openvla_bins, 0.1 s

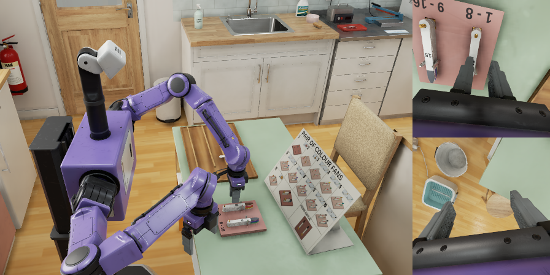R -16 296 1093, -1 83 56, 66 -42 62, 94. L 113 238 1500, -1 83 56, -18 -55 81, 28. Base. Camera 1910, 1 -83 -56

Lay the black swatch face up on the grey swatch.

128 128 128 128 128 128 255 128 118 142 128 128 128 76 128 128 128
